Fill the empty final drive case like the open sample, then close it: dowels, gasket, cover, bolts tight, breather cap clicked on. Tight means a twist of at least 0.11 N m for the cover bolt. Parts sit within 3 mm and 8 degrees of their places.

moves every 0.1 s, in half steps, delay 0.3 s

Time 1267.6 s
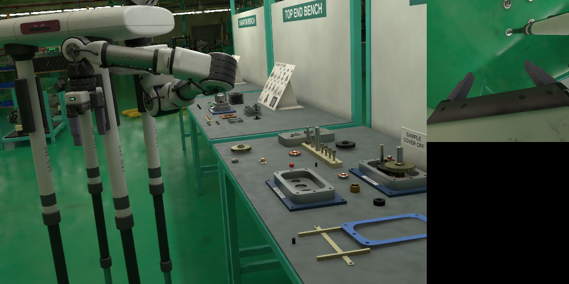C514 R410562536500600500525500597110e498526542

hold
hold
hold
hold
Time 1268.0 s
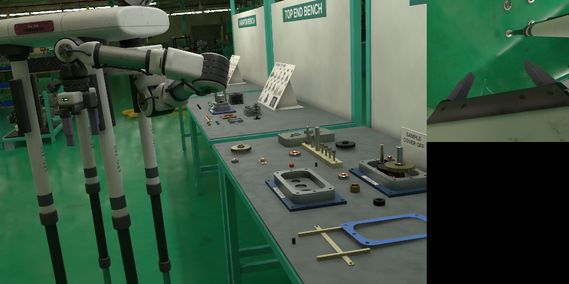C514 R408562537500600500525500597110e495526542

hold
hold
B505500500
B517499500
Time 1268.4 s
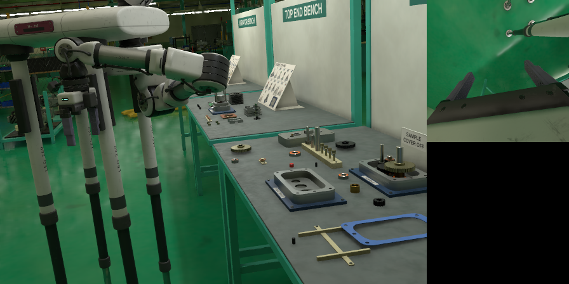C514 R408562537500600500525500597110e495526542

B527498500
B527498500
B516498500
hold
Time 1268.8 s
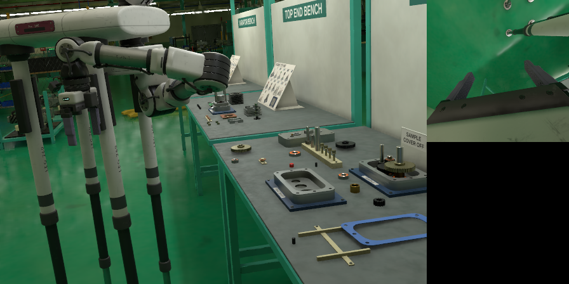C514 R410562536501600500525500597110e497526541

hold
hold
hold
hold
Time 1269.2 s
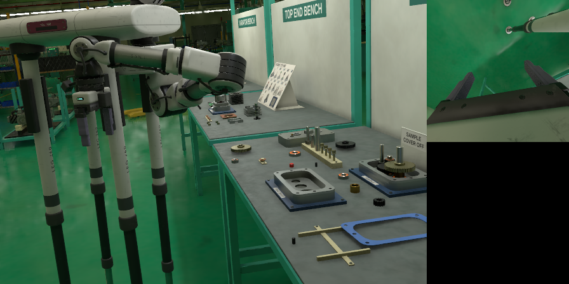C514 R418562533500600500525500597110e505526539

hold
B497500500
B487501500
B475501500
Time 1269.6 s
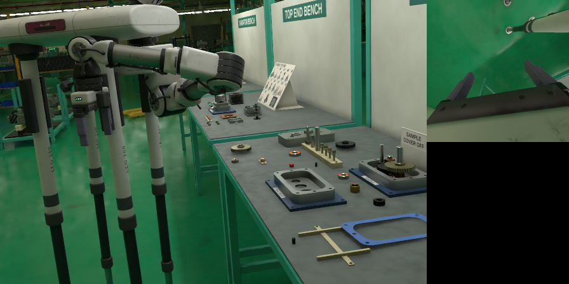C514 R417562533500600500525500597110e504526539

B470501500
B477501500
hold
hold
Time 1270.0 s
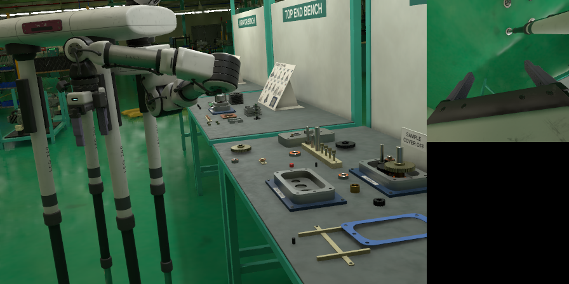C514 R413562535500600500525500597110e499526540

hold
hold
hold
hold
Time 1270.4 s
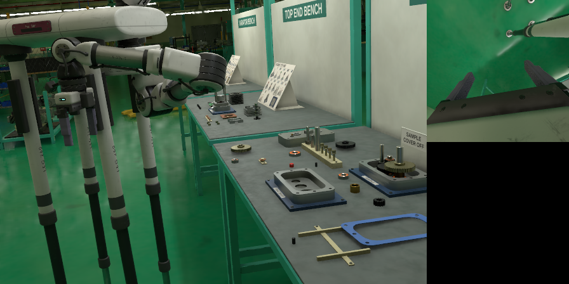C514 R406562537500600500525500597110e493526542

hold
hold
hold
B506498500
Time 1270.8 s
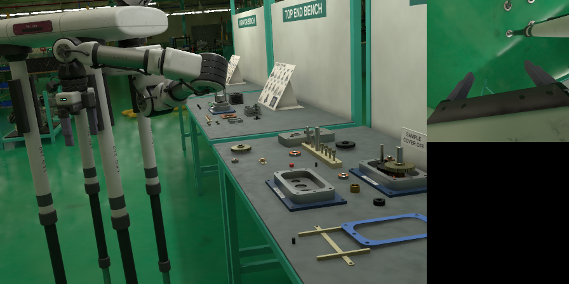C514 R407562537500600500525500597110e494526542

B517496500
B524494500
B519495500
hold
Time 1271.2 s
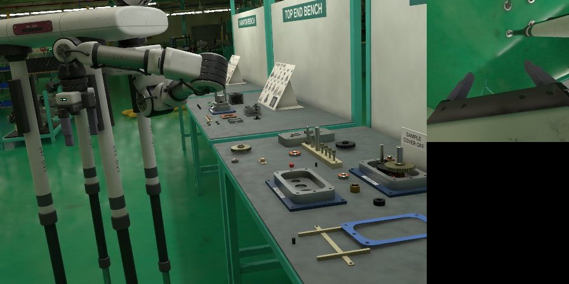C514 R407562536501600500525500597110e494526542

hold
hold
hold
hold
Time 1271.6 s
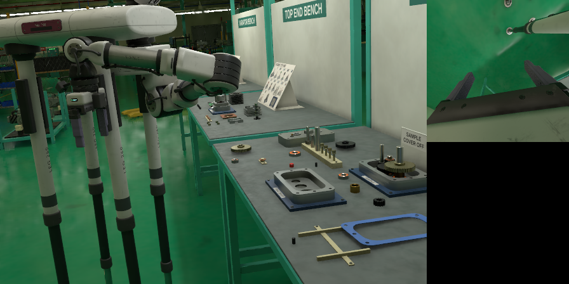C514 R415562532500600500525500597110e501526538

hold
hold
hold
hold
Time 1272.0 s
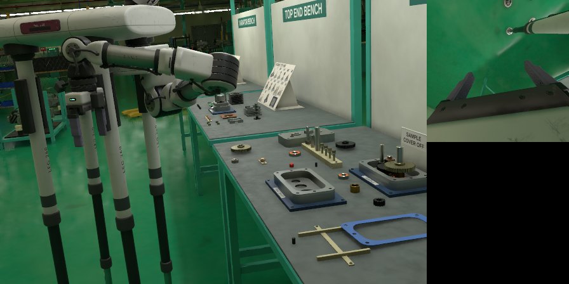C514 R414562533500600500525500597110e501526538

B493502500
B482505500
B476506500
B482505500
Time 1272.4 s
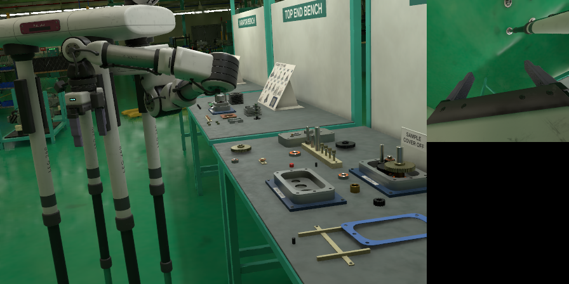C514 R413562533500600500525500597110e500526539

hold
hold
hold
hold
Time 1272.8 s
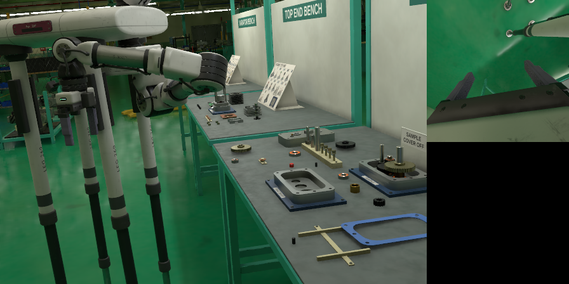C514 R405562537501600500525500597110e493526542

hold
hold
hold
hold
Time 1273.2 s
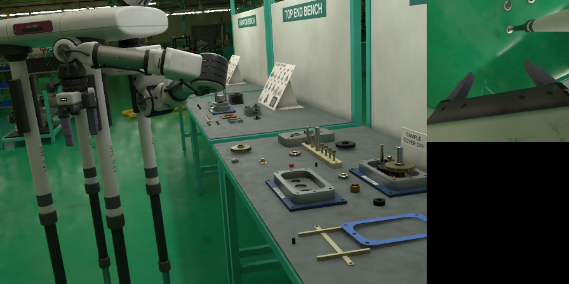C514 R406562537500600500525500597110e494526542

hold
B497506500
B492513500
B489518500
B490516500
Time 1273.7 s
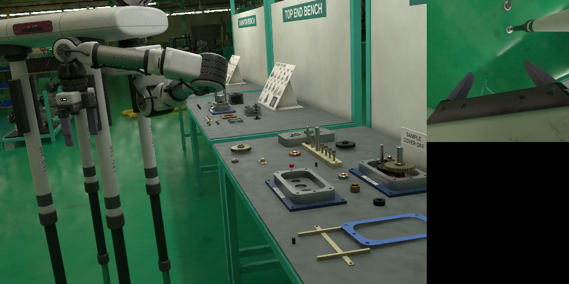C514 R407562537500600500525500597110e494526543

hold
hold
hold
hold
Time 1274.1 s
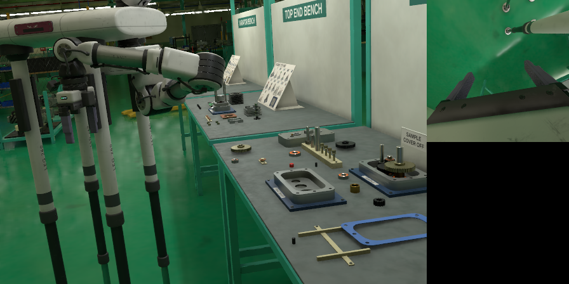C514 R404562544500600500525500597110e492526549

hold
hold
hold
hold
